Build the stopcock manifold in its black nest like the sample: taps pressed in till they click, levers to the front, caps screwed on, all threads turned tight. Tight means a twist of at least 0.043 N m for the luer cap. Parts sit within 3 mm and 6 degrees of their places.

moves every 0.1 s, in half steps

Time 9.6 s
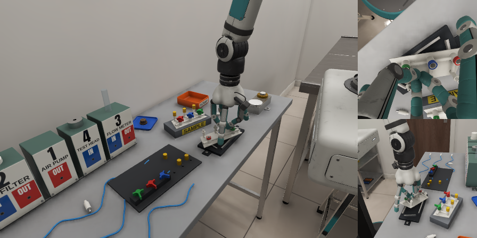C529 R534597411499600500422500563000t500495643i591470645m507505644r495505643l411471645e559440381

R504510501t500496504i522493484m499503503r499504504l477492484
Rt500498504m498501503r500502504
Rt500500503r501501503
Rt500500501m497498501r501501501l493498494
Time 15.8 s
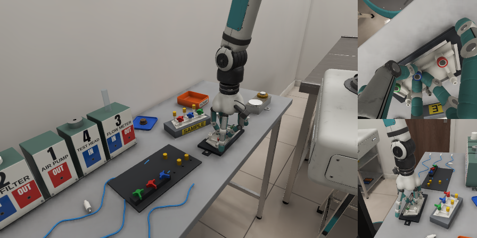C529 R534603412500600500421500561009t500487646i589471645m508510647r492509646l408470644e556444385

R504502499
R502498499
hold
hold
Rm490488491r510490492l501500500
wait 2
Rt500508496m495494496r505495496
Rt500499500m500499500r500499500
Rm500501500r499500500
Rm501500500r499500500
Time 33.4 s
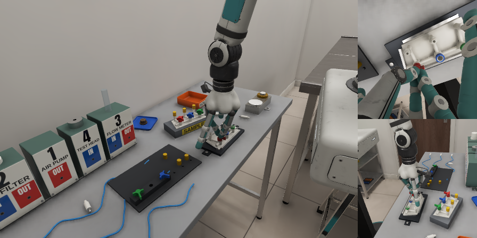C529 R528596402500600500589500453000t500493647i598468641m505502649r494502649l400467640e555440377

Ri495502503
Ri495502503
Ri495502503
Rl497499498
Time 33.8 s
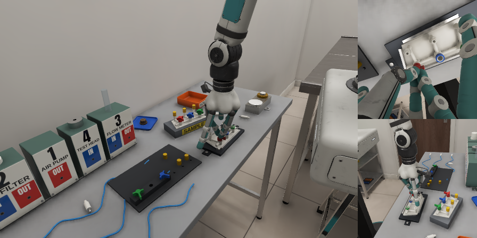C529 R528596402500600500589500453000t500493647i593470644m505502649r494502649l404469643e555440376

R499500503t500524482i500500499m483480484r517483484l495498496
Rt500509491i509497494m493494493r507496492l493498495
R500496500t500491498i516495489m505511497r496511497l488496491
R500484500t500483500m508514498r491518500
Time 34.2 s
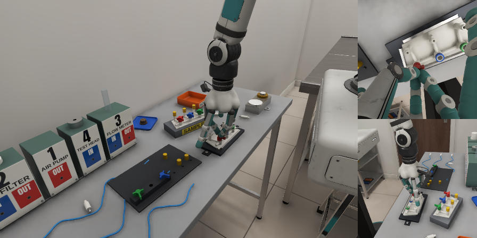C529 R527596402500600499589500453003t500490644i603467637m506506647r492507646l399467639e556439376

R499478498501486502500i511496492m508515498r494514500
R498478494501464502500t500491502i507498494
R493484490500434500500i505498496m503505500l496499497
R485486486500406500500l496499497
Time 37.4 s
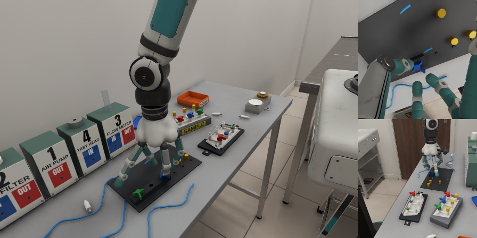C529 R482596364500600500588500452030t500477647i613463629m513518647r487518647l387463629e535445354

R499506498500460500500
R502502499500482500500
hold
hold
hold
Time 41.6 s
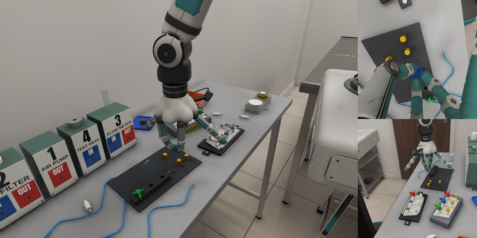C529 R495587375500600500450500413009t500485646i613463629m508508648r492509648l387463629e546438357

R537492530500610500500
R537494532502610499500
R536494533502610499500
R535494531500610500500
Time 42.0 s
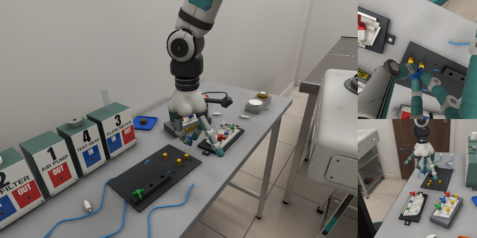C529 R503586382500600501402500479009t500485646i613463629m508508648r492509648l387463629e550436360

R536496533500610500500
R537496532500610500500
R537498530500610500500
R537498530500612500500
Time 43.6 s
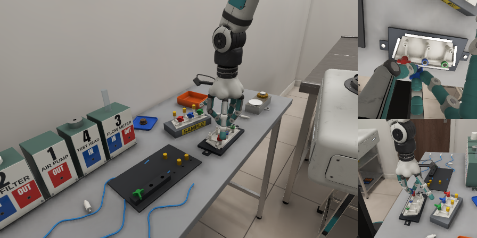C529 R532590409500600499600500499009t500485646i613463629m508508648r492509648l387463629e562436375

R520514517502602499500
R514514510502590499500
R508512506500568500500
R505508503500544500500
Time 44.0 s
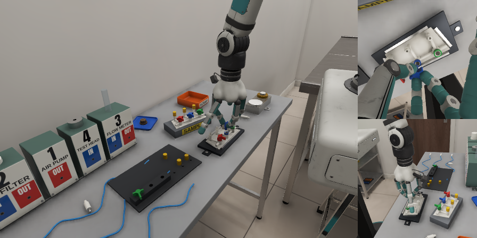C529 R534593411500600499582500442009t500485646i613463629m508508648r492509648l387463629e562437378

R502502499502522499500
hold
hold
hold
R504500499500502500500
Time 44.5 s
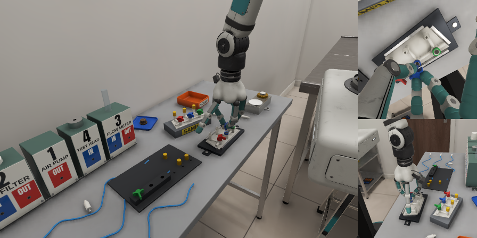C529 R534593411500600500578500438009t500485646i613463629m508508648r492509648l387463629e561438378

R506506498500506500500
R506508498500508500500
R504510499
R504510499
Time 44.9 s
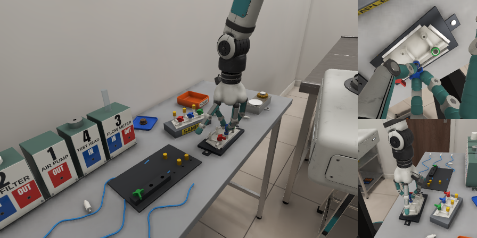C529 R535595411500600500576500434009t500485646i613463629m508508648r492509648l387463629e561439380

R502510499
R502510499
R502510499
R502510499
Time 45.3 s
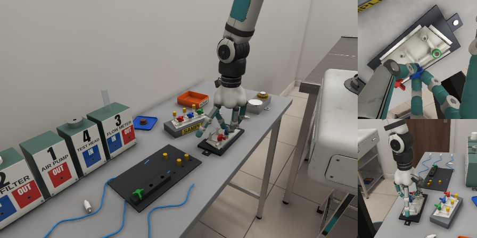C529 R535597411500600500576500434009t500485646i613463629m508508648r492509648l387463629e559440381

R502508499
R502506499
R502504499
hold
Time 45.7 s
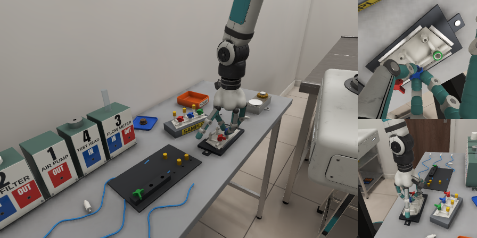C529 R535599411500600500576500434009t500485646i613463629m508508648r492508648l387463629e558441382

hold
Rt500493500m504505501r496505501
Rt500490500
Rt500490499m503506500r496506500
Rt500498500m503506500r497506500
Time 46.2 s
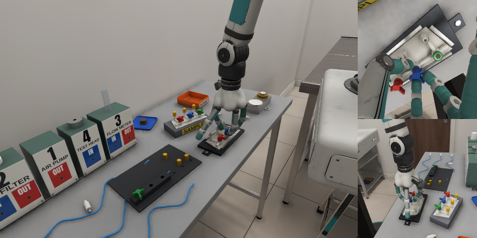C529 R535599411500600500576500434023t500476646i613463629m511513648r489513648l387463629e558441383

Rt500503501m503506500r497506500
Rt500504501m503506500r497506500
Rm503506500r497506500
Rm502505499r498504499
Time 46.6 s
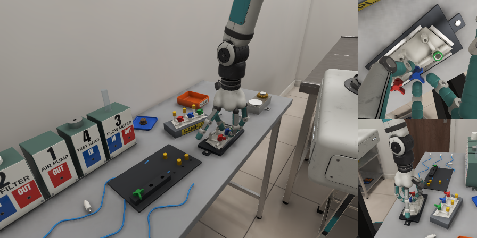C529 R535599411500600500576500435030t500480647i613463629m515519648r485520648l387463629e558441383

Rm501503499r499502499
hold
hold
hold
R502490499t500498500m498496500r502497500
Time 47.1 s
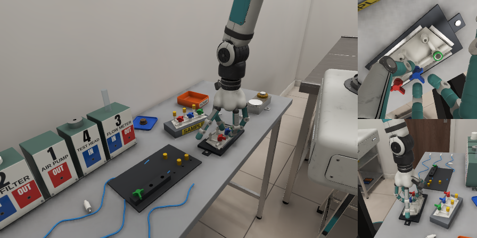C529 R535599411500600500576500435032t500480647i613463629m515521647r485521647l387463629e558441383

R502482499
R501478502
R497480503
hold
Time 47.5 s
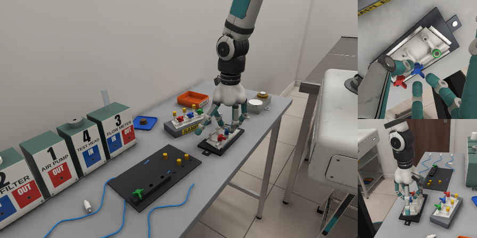C529 R534595411500600500576500434029t500478647i613463629m513518647r487518647l387463629e560439380

R500496500
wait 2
Rt500504500m497497500r503496500
Rt500505500m496496500r503495500
Rt500505500m496495500r504495500
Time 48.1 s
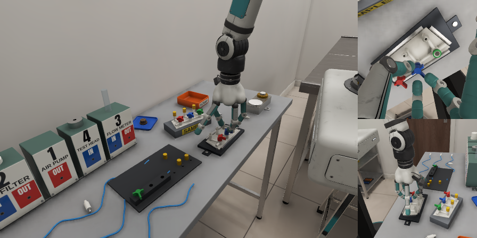C529 R534595411500600500576500435022t500481647i613463629m511516647r488516647l387463629e560439380

Rt500505500m496495500r504495500
Rt500505500m496495499r504495499
Rt500505500m496495499r504495499
Rt500505500m497495500r504495500
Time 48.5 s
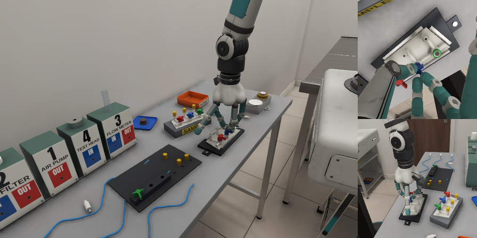C529 R534595411500600500576500434009t500487647i613463629m507510647r493510647l387463629e560439380

Rt500505500m497495500r503495500
Rt500505500m495494502r505494502
R502504499t500506500m495495501r505495501
R502510499t500504498i499501501m494495496r506495496l500500501
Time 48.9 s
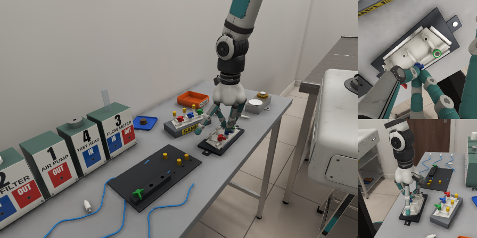C529 R534595411500600500576500435001t500493647i613463629m507506651r494507651l387463629e560439380

R502512499t500512492i497501503m488486491r512486491l504501504
R502512499t500514491i494502505m488486491r512486491l506502505
R501512502t500509495i494502505m490490494r509490494l507502506
R501518502t500510495i494502505r510491494l505502504
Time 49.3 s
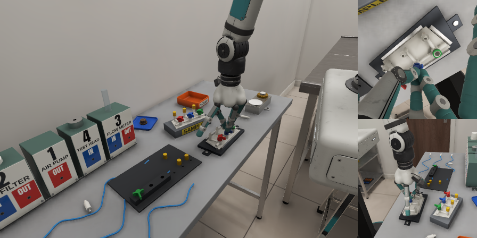C529 R534596411500600500576500435000t500494647i608465634m506503650r495503650l393465634e559440381

R501522502t500511494i494502505m490490493r510490493l505502504
R501524502t500512493m489489493r510489493
R501526502i498501502r511489492
Rt500513492m488488492r511488492
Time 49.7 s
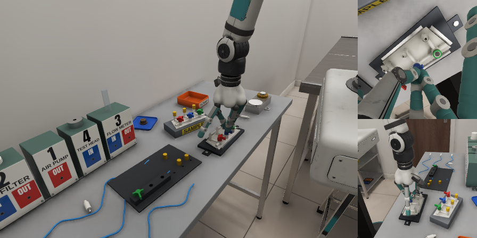C529 R534596411500600500576500435000t500495646i603467638m505504650r495503650l397467638e559440381

Rt500514491i502499499m488487491r512487491l501500501
Ri502499498m487486490
Rt500515490r513486490
Rt500516489m486485489r513485489l498499498
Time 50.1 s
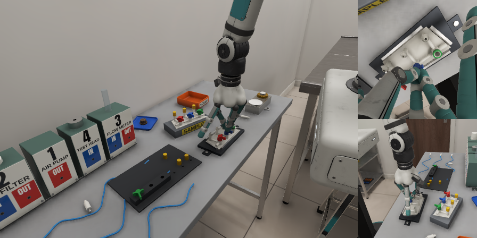C529 R534596411500600500576500435000t500494646i602467638m505503650r495503650l398467638e559440381

R499500503t500514491i503499498m488488491r511488491l497499497
Rt500502496i506498495m496498496r504498496l494498495
R501498502t500489499m505512499r494512499l492497493
R502486499t500484501i510497491m504510495r493514497l492498493
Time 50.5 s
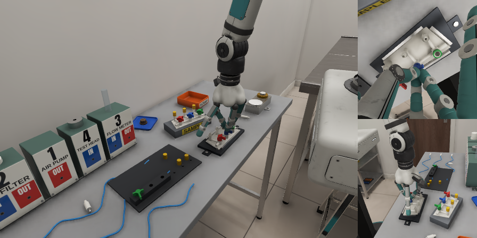C529 R534596411500600500576500435000t500492644i604466637m507505649r494505649l392465634e560439380

R499478496501488502500i510497491m507513498r493513498
R493478490501464502500m505509499r495508499
R483482480500436500500
R472486471500408500500r499501500
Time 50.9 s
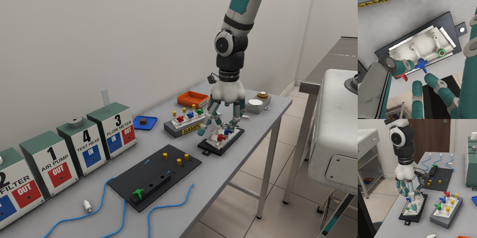C529 R532592409500600500590500457027t500478647i610464631m512517646r487517647l387464629e561437376

R463488463500392500500
R458490459500388500500
R454492456498386501500
R454494456498386501500
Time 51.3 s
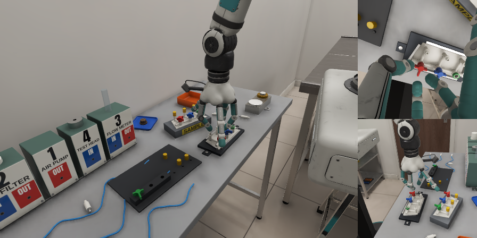C529 R523590400500600500592500538028t500478647i611464631m513518646r487518647l387464629e558436371

R454496456500386500500
R454496454500388500500
R454496454498388501500
R454496456498386501500
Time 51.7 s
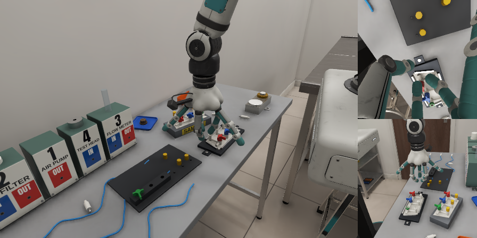C529 R512589390501600500531500595028t500478647i611464631m513518646r487518647l387464629e553436365

R454498456498386501500
R454500454498386501500
R454500454498388501500
R454500456500388500500
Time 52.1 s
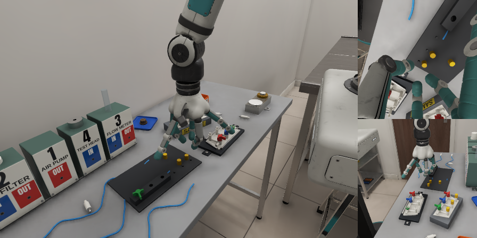C529 R501589380501600500448500585028t500478647i611464631m513518646r487518647l387464629e548438361

R454500456501386502500
R454500456498386501500
R454502456498386501500
R454504456498386501500
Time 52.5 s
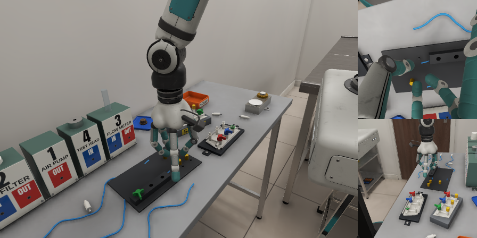C529 R490589370501600501401501516028t500478647i611464631m513518646r487518647l387464629e542440356

R454504456500388500500
R454504456500388500500
R454506456498386501500
R454508456498386501500
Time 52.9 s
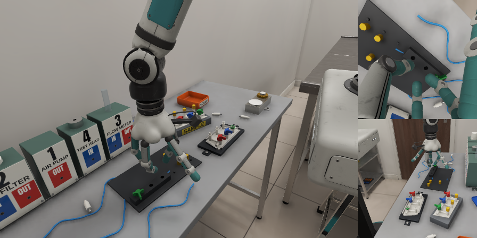C529 R480591360501600501424501435028t500478647i611464631m513518646r487518647l387464629e536444351

R457510457498386501500
R463510462499386503500
R469512470499392503500
R478514476500400500500
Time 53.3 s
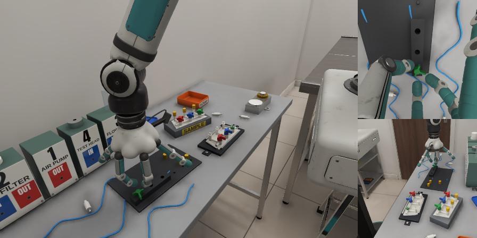C529 R471594352500600500498500400028t500478647i611464631m513518646r487518647l387464629e531448347

R485512486500418500500
R494510494501442502500
R499506498499466503500
hold
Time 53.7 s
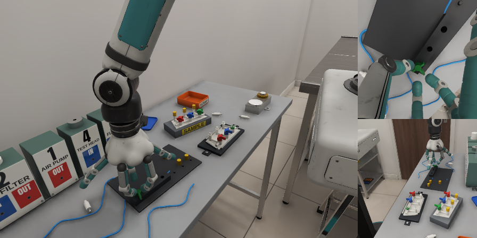C529 R468596350500600500543500410028t500478647i611464631m513518646r487518647l387464629e528450346

R503498501500498500500
hold
hold
R504506499
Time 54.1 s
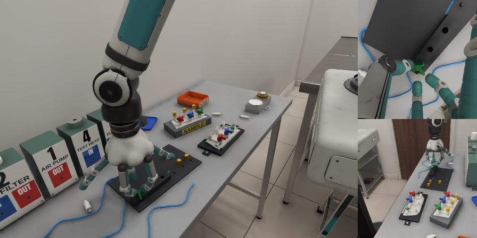C529 R468596350500600500544500410028t500478647i611464631m513518646r487518647l387464629e528451346

R504512499
R504514501
R503514501
R503514501500502500500
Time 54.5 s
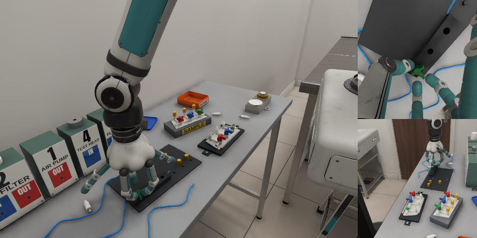C529 R469600349500600500544500410028t500478647i611464631m513518646r487518647l387464629e526452346

R502512499
R504508499
hold
R503500501
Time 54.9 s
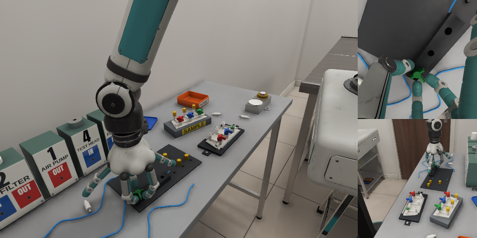C529 R469602349500600500544500410028t500478647i611464631m513518646r487518647l387464629e525454346

hold
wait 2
Rt500508500m496494500r504495500
hold
Rr504495500
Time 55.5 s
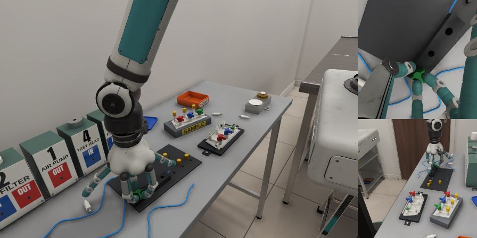C529 R469602349500600500543500410018t500484647i611464631m510514647r489515647l387464629e525454346

Rm496494500r504495500
Rm496494500r504494499
Rt500501499r504494499
Rm495494498r505494498
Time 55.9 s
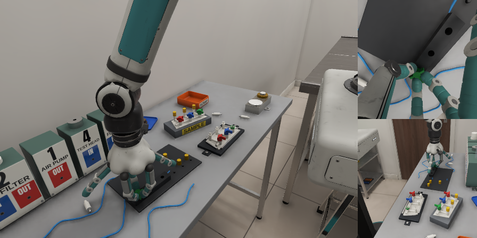C529 R469602349500600500544500410011t500485647i611464631m508510648r491510648l387464629e525454346

Rt500503498m493493497r507494497
Rt500504497
Rt500505496m494495496
Rt500507496
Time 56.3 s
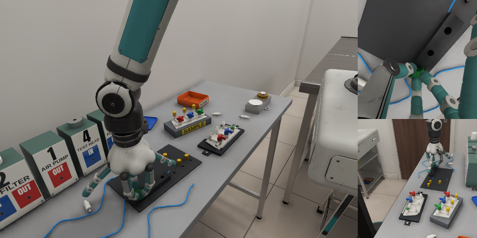C529 R469602349500600500544500410010t500485646i611464631m508508648r492509648l387464629e525454346

hold
Rt500501501i501500499
R503492503t500502501
R503482501t500503501
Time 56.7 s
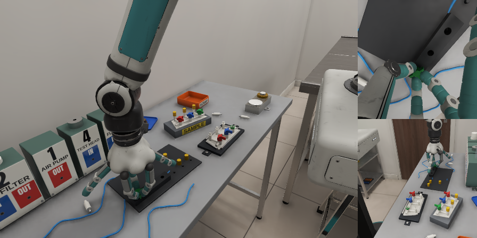C529 R469601349500600500543500410010t500484648i610465632m508508648r492508648l387464629e525454346

R503472501t500505499
R504464501500504500500t500507497
R511462507500524500500t500508494
R517464515501548502500
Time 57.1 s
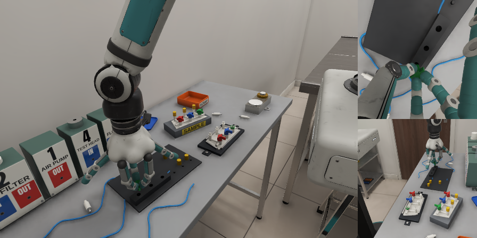C529 R470594350500600500532500405009t500486647i610465632m508508648r492508648l387464629e530449346

R530470528500578500500
R539474538500602500500
R549480547500610500500
R554482550500612500500
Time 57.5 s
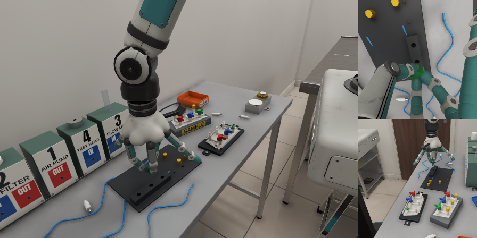C529 R479589359500600500458500409009t500486646i609465632m508508648r492508648l387464629e537443350

R554486552500614500500
R554488552500612500500
R556490551500612500500
R556490551500612500500
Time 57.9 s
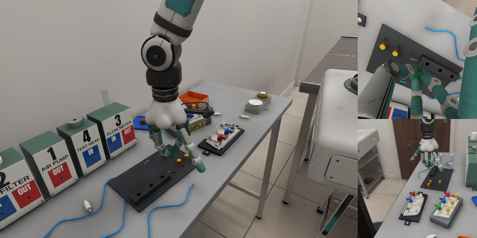C529 R490586370500600500404500472009t500486646i609465632m508508648r492508648l387464629e544439355

R557494553499612498500
R557494553499614498500
R555496554500614500500
R556496551502612499500
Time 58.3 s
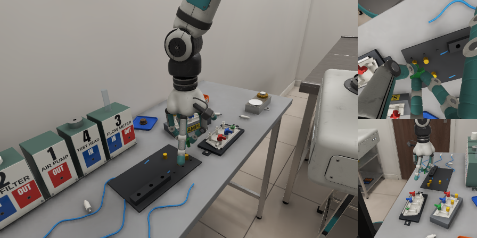C529 R502586382500600500416500555009t500486646i609465632m508508648r492508648l387464629e550436360

R556498551502612499500
R555498554500612500500
R557500553500612500500
R557500553500612500500
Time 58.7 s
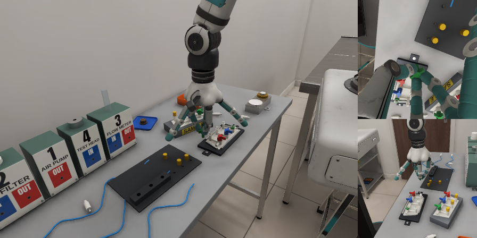C529 R514586393500600500486500599009t500486646i609465632m508508648r492508648l387464629e556435365

R556500551500612500500
R556502551502612499500
R554504552501612497500
R554504552499612498500
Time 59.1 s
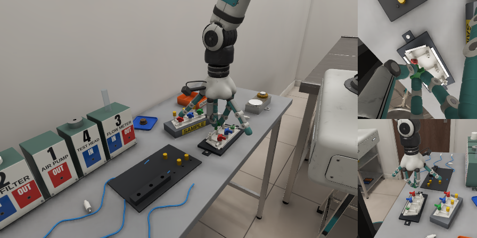C529 R526587405500600499566501575009t500486646i609465632m508508648r492508648l387464629e561435370

R556506551500612500500
R556510551502612499500
R551512547502612499500
R542514541502612499500
